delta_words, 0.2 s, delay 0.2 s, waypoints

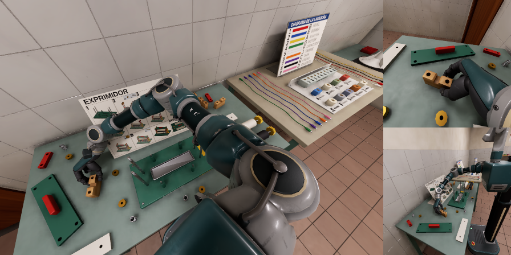R -416 572 144, 14 87 -48, -96 0 -28, 23, tips 15 25 125, 24 64 125, 6 62 126, -10 40 66, -21 39 59. Base. Head -44 53. Camera 603, 0 80 59, 100 0 0

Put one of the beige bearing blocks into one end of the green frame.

R right 0 ccw 1 close 17t500506499i500493500m500495498r500500499l501500500 B500501500 E503501
